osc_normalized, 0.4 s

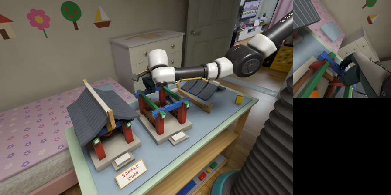R 543 -425 171, -21 -13 -97, 36 -93 5, 21, tips 14 28 124, 21 64 126, 6 64 125, -10 42 57, -22 41 52. Base. Camera 660 211 545, -12 -83 -55, -98 18 -7

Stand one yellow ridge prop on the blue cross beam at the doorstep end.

[0.001, -0.002, 0.098, 0.000, 0.000, 0.000, 0.48, 0.003, 0.008, 0.000, 0.006, -0.003, 0.000, 0.000, 0.000, 0.000, 0.000, -0.006, 0.023, -0.001, -0.001, 0.017, 0.000, 0.000, 0.000]
